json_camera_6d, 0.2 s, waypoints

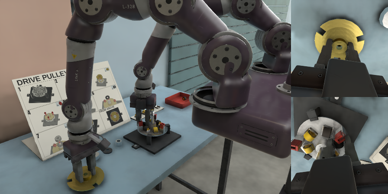R -9 104 945, 0 93 36, -97 -8 21, 25. L -183 233 712, 1 93 36, 68 -27 68, 34. Base. Camera 1344, 0 -93 -36
{"right": {"position": [-0.009, 0.104, 0.945], "rotation": [-0.227, 0.355, -0.907, -0.974, -0.084, 0.211], "gripper": 0.025}, "left": {"position": [-0.183, 0.233, 0.712], "rotation": [-0.733, -0.241, 0.636, 0.680, -0.270, 0.682], "gripper": 0.034}, "base": [0.000, 0.000, 0.000]}

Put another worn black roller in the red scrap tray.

{"right": {"position": [-0.008, 0.104, 0.944], "rotation": [-0.227, 0.355, -0.907, -0.974, -0.083, 0.211], "gripper": 0.019}, "left": {"position": [-0.183, 0.232, 0.712], "rotation": [-0.733, -0.241, 0.636, 0.680, -0.269, 0.682], "gripper": 0.000}, "base": [0.000, 0.000, 0.000]}
